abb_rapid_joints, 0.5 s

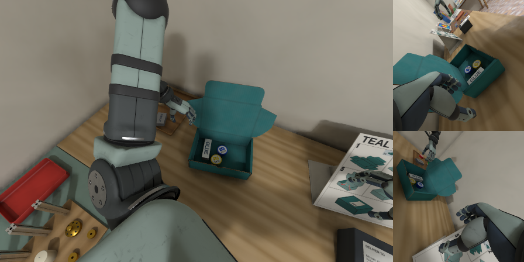R joints 140 60 41 121 21 -15 -79, 464 -146 243, 14 22 -96, 49 83 26, 66, tips 12 0 105, 18 79 106, 3 78 105, -11 79 103. L joints 140 24 -62 117 -68 -25 -87, 332 392 147, 0 -2 -100, -62 79 -2, 55, tips 13 -6 105, 18 -73 105, 4 -74 105, -10 -74 102. Torso joints 725. Base. Head 48 54. Camera 102 54 648, 39 43 -81, 74 -67 0
T_ROB_R: MoveAbsJ [140.4,59.9,41.4,121.3,21.0,-15.4,-79.3], vmax, fine, tool0;
T_ROB_R: g_MoveTo 66.0;
T_ROB_R: Set_thumb [12.5,-0.3,104.7];
T_ROB_R: Set_index [17.8,78.6,105.8];
T_ROB_R: Set_middle [3.0,78.0,105.5];
T_ROB_R: Set_ring [-10.7,78.6,102.6];
T_ROB_L: MoveAbsJ [139.8,23.8,-62.0,117.4,-68.4,-24.7,-86.6], vmax, fine, tool0;
T_ROB_L: g_MoveTo 55.2;
T_ROB_L: Set_thumb [12.7,-5.5,104.9];
T_ROB_L: Set_index [17.8,-73.0,105.4];
T_ROB_L: Set_middle [3.6,-73.5,105.1];
T_ROB_L: Set_ring [-10.4,-73.5,102.4];
Set_torso [725.4];
Set_base [0.0,0.0,0.0];
Set_head [47.7,54.5];

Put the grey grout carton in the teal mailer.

T_ROB_R: MoveAbsJ [140.4,59.8,41.5,121.3,21.0,-15.4,-79.3], vmax, fine, tool0;
T_ROB_R: g_MoveTo 65.6;
T_ROB_R: Set_thumb [12.6,-0.2,104.7];
T_ROB_R: Set_index [17.8,78.8,105.8];
T_ROB_R: Set_middle [3.0,78.2,105.5];
T_ROB_R: Set_ring [-10.7,78.7,102.5];
T_ROB_L: MoveAbsJ [137.8,45.1,-61.8,90.2,-69.0,-33.7,-80.1], vmax, fine, tool0;
T_ROB_L: Set_thumb [12.7,-5.6,104.9];
T_ROB_L: Set_index [17.8,-74.0,105.3];
T_ROB_L: Set_middle [3.7,-72.9,105.1];
T_ROB_L: Set_ring [-10.3,-72.9,102.4];
Set_base [0.1,0.0,0.0];
